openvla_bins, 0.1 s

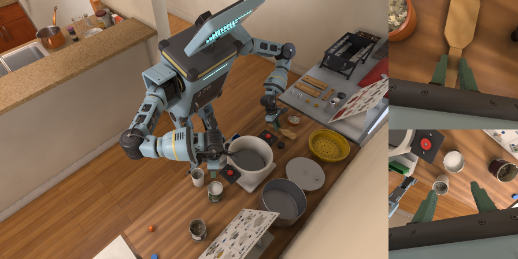R 84 170 1003, 7 61 79, -4 79 -61, 62. L 538 -13 1477, 44 77 46, -64 63 -44, 21. Base. Camera 1209, -7 -61 -79

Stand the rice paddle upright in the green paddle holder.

128 128 128 128 128 128 143 127 123 121 128 128 128 0 128 128 128
